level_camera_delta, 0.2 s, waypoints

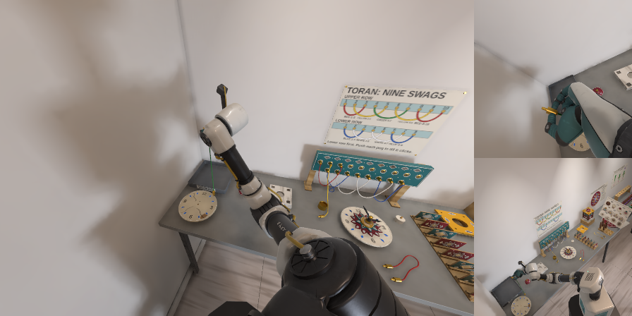R -125 285 565, -84 44 32, 51 43 74, 1, tips 18 34 106, 19 57 108, 7 45 63, -10 43 56, -22 42 51. Base. Head -45 35. Camera 717, 0 58 82, 100 0 0

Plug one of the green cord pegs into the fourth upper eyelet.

R499500501500500500499t501508496i502490495m500500501r500500500l500500500 B500500500
